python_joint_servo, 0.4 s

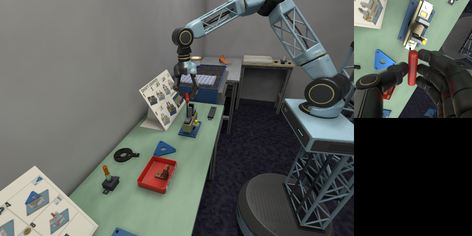R joints 42 40 65 96 -34 71 -162, 704 27 1126, -8 4 -100, -97 -22 6, 12, tips 0 -19 176, 30 16 178, 0 16 177, -30 16 178. Torso joints 530. Camera 573 858 1511, 19 -82 -53, -98 -20 -4
arm.servo_j([0.737, 0.706, 1.128, 1.684, -0.597, 1.242, -2.826])
arm.gripper.move(0.012)
arm.move_thumb(0.000, -0.019, 0.176)
arm.move_index(0.030, 0.016, 0.178)
arm.move_middle(0.000, 0.016, 0.177)
arm.move_ring(-0.030, 0.016, 0.178)
torso.move(0.530)

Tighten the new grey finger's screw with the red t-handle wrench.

arm.servo_j([0.735, 0.708, 1.128, 1.686, -0.601, 1.241, -2.837])
arm.gripper.move(0.000)
arm.move_thumb(0.000, 0.003, 0.166)
arm.move_index(0.030, 0.002, 0.172)
arm.move_middle(0.000, 0.005, 0.173)
arm.move_ring(-0.030, 0.003, 0.172)
